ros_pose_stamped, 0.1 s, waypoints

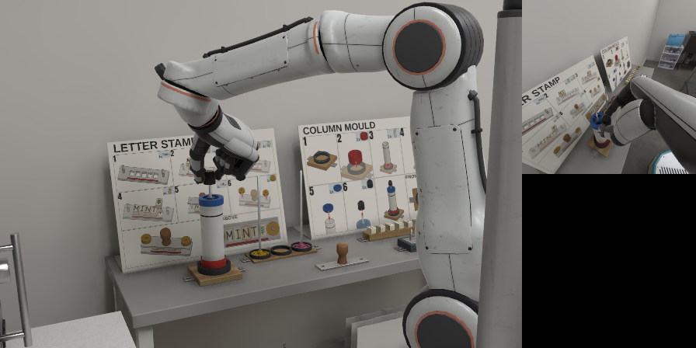R 654 -84 246, 58 -10 -81, -17 -99 0, 10, tips 22 44 177, 22 87 178, 9 62 95, -14 59 84, -31 57 76. Camera -251 672 515, 69 -69 -23, -71 -70 -2
pose: {position: {x: 0.6536, y: -0.0841, z: 0.2460}, orientation: {x: 0.948, y: -0.083, z: 0.306, w: 0.025}}
gripper: {position: 0.0097}
thumb: {thumb_x: 0.0219, thumb_y: 0.0437, thumb_z: 0.1765}
index: {index_x: 0.0219, index_y: 0.0870, index_z: 0.1777}
middle: {middle_x: 0.0093, middle_y: 0.0625, middle_z: 0.0949}
ring: {ring_x: -0.0139, ring_y: 0.0592, ring_z: 0.0838}
little: {little_x: -0.0308, little_y: 0.0571, little_z: 0.0764}

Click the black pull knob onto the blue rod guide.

pose: {position: {x: 0.6478, y: -0.1031, z: 0.2534}, orientation: {x: 0.949, y: -0.087, z: 0.303, w: 0.029}}
gripper: {position: 0.0000}
thumb: {thumb_x: 0.0225, thumb_y: 0.0482, thumb_z: 0.1756}
index: {index_x: 0.0220, index_y: 0.0831, index_z: 0.1767}
middle: {middle_x: 0.0092, middle_y: 0.0624, middle_z: 0.0946}
ring: {ring_x: -0.0139, ring_y: 0.0593, ring_z: 0.0835}
little: {little_x: -0.0299, little_y: 0.0570, little_z: 0.0773}
